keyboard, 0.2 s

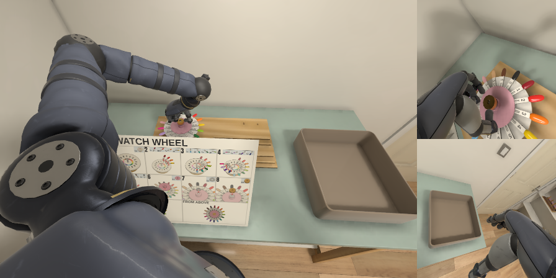R 421 229 114, 0 100 0, 68 0 74, 96, tips 15 -12 123, 21 106 124, 4 106 125, -13 107 122, -28 104 102. L -119 554 538, 1 100 0, 94 -1 -33, 21, tips 17 -22 106, 17 -72 107, 6 -44 74, -10 -40 66, -22 -39 59. Base. Head 43 51. Camera 646, 0 78 62, 100 0 0

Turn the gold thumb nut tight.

R> w1 L> f7 s1 j1
